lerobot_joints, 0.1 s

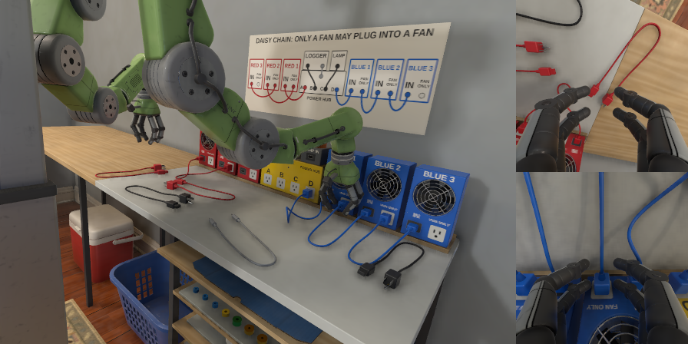R joints 10 7 33 62 151 104 46, 612 -277 45, 29 1 -96, -2 100 0, 33, tips 18 -25 147, 18 24 147, -18 25 147, -18 -25 147. L joints 35 -27 70 76 117 153 10, 386 407 142, 7 3 -100, -32 95 1, 34, tips 18 25 147, 18 -25 147, -18 -25 147, -18 25 147. Torso joints 751. Base. Camera -188 -612 344, 74 62 -26, 65 -75 9
{"right_j1.pos": 10.2, "right_j2.pos": 7.4, "right_j3.pos": 33.5, "right_j4.pos": 62.1, "right_j5.pos": 150.8, "right_j6.pos": 104.3, "right_j7.pos": 46.1, "right_grip.pos": 26, "right_thumb_x.pos": 18.2, "right_thumb_y.pos": -24.8, "right_thumb_z.pos": 146.7, "right_index_x.pos": 18.4, "right_index_y.pos": 24.4, "right_index_z.pos": 146.6, "right_middle_x.pos": -18.4, "right_middle_y.pos": 24.8, "right_middle_z.pos": 146.8, "right_ring_x.pos": -18.4, "right_ring_y.pos": -25.1, "right_ring_z.pos": 146.7, "left_j1.pos": 35.2, "left_j2.pos": -26.9, "left_j3.pos": 70.0, "left_j4.pos": 76.2, "left_j5.pos": 116.8, "left_j6.pos": 152.8, "left_j7.pos": 10.0, "left_grip.pos": 27, "left_thumb_x.pos": 18.4, "left_thumb_y.pos": 24.7, "left_thumb_z.pos": 146.5, "left_index_x.pos": 18.4, "left_index_y.pos": -25.1, "left_index_z.pos": 146.7, "left_middle_x.pos": -18.4, "left_middle_y.pos": -25.4, "left_middle_z.pos": 147.0, "left_ring_x.pos": -18.4, "left_ring_y.pos": 25.3, "left_ring_z.pos": 146.9, "t1.pos": 751.0, "forward.pos": 0.0, "left.pos": 0.0, "turn_left.pos": 0.0}

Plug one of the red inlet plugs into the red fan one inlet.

{"right_j1.pos": 10.2, "right_j2.pos": 7.6, "right_j3.pos": 33.6, "right_j4.pos": 62.0, "right_j5.pos": 150.7, "right_j6.pos": 104.6, "right_j7.pos": 45.9, "right_grip.pos": 29, "right_thumb_x.pos": 18.2, "right_thumb_y.pos": -26.4, "right_thumb_z.pos": 146.9, "right_index_x.pos": 18.4, "right_index_y.pos": 27.3, "right_index_z.pos": 146.7, "right_middle_x.pos": -18.4, "right_middle_y.pos": 26.8, "right_middle_z.pos": 147.0, "right_ring_x.pos": -18.4, "right_ring_y.pos": -26.9, "right_ring_z.pos": 146.9, "left_j1.pos": 27.0, "left_j2.pos": -27.4, "left_j3.pos": 68.9, "left_j4.pos": 76.4, "left_j5.pos": 117.3, "left_j6.pos": 149.9, "left_j7.pos": 40.2, "left_grip.pos": 27, "left_thumb_x.pos": 18.4, "left_thumb_y.pos": 25.1, "left_thumb_z.pos": 147.1, "left_index_x.pos": 18.4, "left_index_y.pos": -25.0, "left_index_z.pos": 147.0, "left_middle_x.pos": -18.4, "left_middle_y.pos": -25.9, "left_middle_z.pos": 147.0, "left_ring_x.pos": -18.4, "left_ring_y.pos": 25.6, "left_ring_z.pos": 146.9, "t1.pos": 749.3, "forward.pos": 0.2, "left.pos": 0.0, "turn_left.pos": 0.0}
